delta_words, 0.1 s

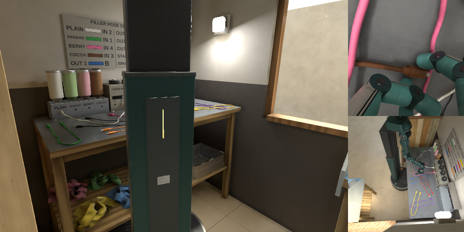R -167 287 1122, -30 91 -30, -64 -42 -64, 35, tips 0 29 107, 21 12 152, -21 12 152. Base. Camera 298, 0 25 97, 100 -1 0

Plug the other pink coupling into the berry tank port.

R right 0 close 27t500500500i480488492m521488491 B500500500
